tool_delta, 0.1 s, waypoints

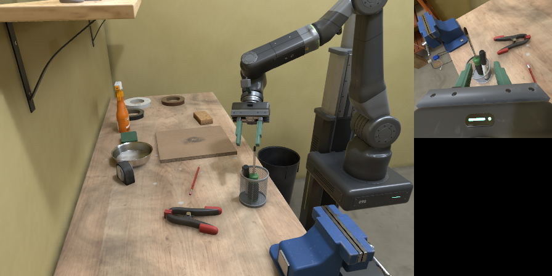R 115 394 786, -15 64 -75, -96 10 27, 45. Camera 568, 0 44 90, 100 1 0

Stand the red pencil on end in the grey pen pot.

R500500497500501499500
